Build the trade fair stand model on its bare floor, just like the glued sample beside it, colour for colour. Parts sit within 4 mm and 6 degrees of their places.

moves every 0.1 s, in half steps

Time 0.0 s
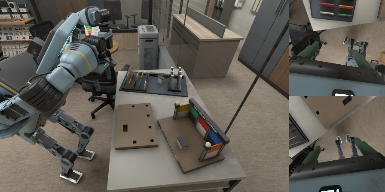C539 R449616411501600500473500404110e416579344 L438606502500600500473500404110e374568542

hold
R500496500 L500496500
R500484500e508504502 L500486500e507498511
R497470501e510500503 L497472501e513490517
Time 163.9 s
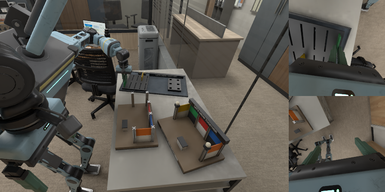C539 R455580287501600500492500400110e403561243 L465664489499600500401499514004e402588528

hold
hold
hold
L500486500
L501468498
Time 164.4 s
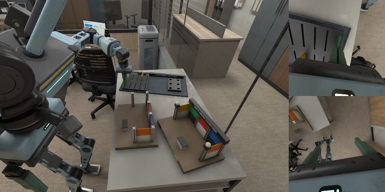C539 R455580287501600500492500400110e403561243 L465662489499600500401499514003e401588528

L508452486
L516446470500498500500
L528442449502496501500
L539444432502494501500
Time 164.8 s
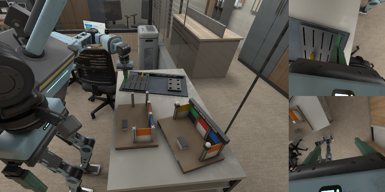C539 R455580287501600500492500400110e403561244 L470650480499600501401499512003e406588527

L547448423500492500500
L548452421499492502500e593506470
L547456418500494500500e591500466
L548460417500494500500e590498459
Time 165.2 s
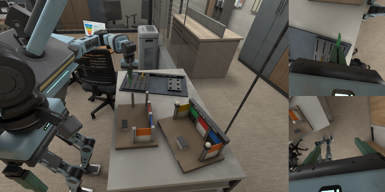C539 R455580287501600500492500400110e403561244 L480640463499600501400499507003e425590521

L549464415500492500500
L552464414498492499500
L550468413498492499500
L550470413500492500500
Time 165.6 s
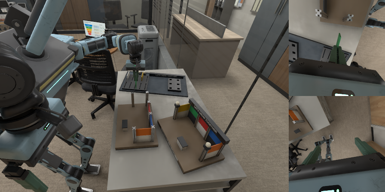C539 R455580287501600500492500400110e403561244 L491633444499600500400499500003e444590509

L550472413500492500500
L550474413498492499500e565484427
L549480415498492499500e561482422
L549484420501494498500
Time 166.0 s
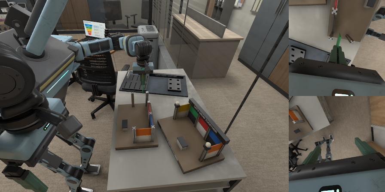C539 R455580287501600500492500400110e403561244 L501628426498600500400498495003e459587492

L541494432501494498500
L533498445
L521510466498498499500
L511514481498498499500
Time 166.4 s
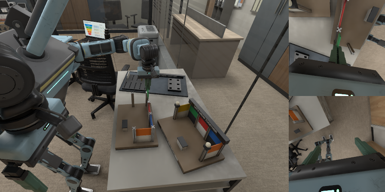C539 R455580287501600500491500400110e403561244 L507628416499600500400499492003e466586480

L504510493
hold
hold
L500504500
L500510500
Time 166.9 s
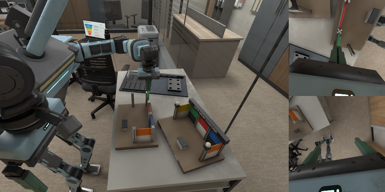C539 R455580287501600500492500400110e403561244 L508629415499600500400499491003e467587480

L500512500
L502510501
L502508501
L500508500
